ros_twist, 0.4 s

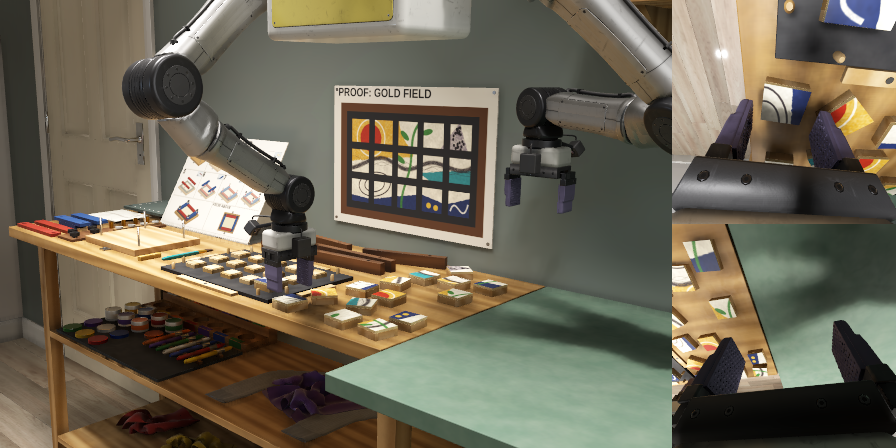R 290 -171 218, 0 0 -100, 0 -100 0, 94. L 4 194 54, -1 0 -100, 100 -10 -1, 62. Base. Camera -960 -847 446, 71 68 -19, 69 -72 0

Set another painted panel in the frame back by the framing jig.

right_twist: {linear: {x: 0.000, y: 0.000, z: 0.000}, angular: {x: 0.00, y: 0.00, z: 0.00}}
right_gripper: {position: 0.094}
left_twist: {linear: {x: -0.002, y: 0.000, z: -0.080}, angular: {x: -0.02, y: -0.01, z: -0.02}}
left_gripper: {position: 0.062}
cmd_vel: {linear: {x: 0.000, y: 0.000}, angular: {z: 0.000}}
